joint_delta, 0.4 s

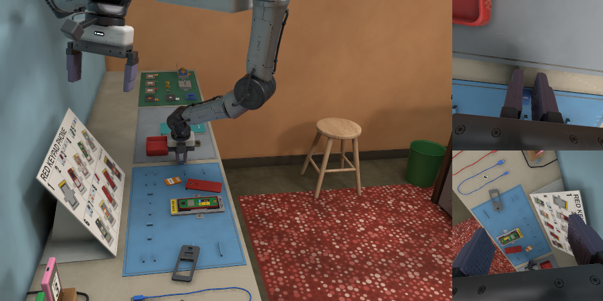R joints 73 -11 -74 70 -125 100 41, 527 168 517, 20 -3 -98, 52 -84 13, 94. L joints -4 -3 -81 62 6 -57 -58, 20 -119 24, -14 -15 -98, -70 72 -1, 15. Torso joints 679. Base. Camera 981 804 771, -71 -53 -48, -61 80 2

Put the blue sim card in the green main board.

L559664421684489584376498 B500500500
